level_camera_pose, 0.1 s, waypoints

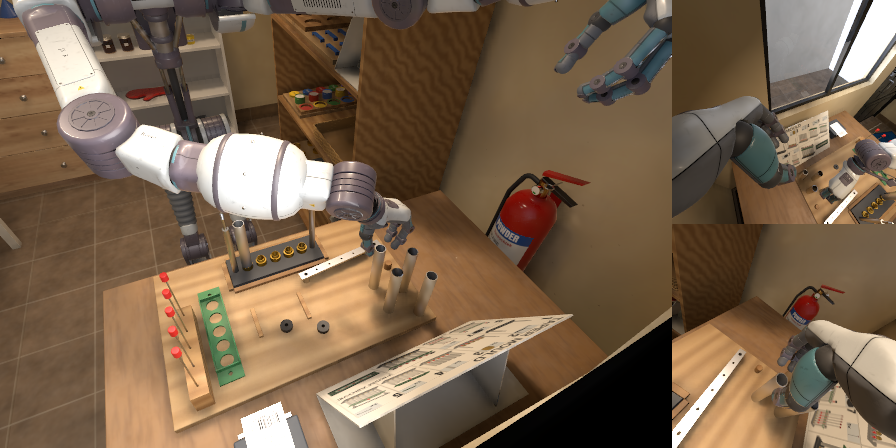R 128 625 562, 0 100 0, 85 0 53, 42, tips 22 27 153, 34 89 155, 9 89 154. L 371 211 537, -53 85 4, -21 -18 96, 42, tips 22 -27 153, 30 -89 155, 6 -89 154. Base. Camera 807, 3 71 71, 100 -4 0
R532656390500600500585500553042t500500500i500500500m500500500 L593553384447585504479482596042t500500500i500500500m500500500 B500500500

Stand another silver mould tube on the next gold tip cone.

R532660391500600500586500551035t500505500i500496500m501497500 L592553384447585504479483596042i500501500m500499501
